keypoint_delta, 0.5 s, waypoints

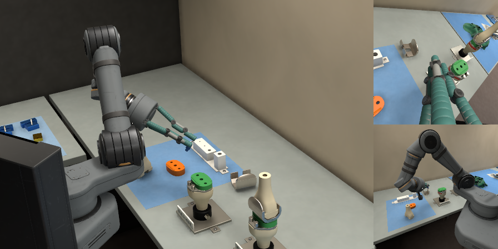R -41 901 1596, 83 47 -30, 30 -83 -47, 15. Base. Camera 1081, -3 47 88, 100 5 0

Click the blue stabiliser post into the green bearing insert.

R502535418540413496510432488 B500500500
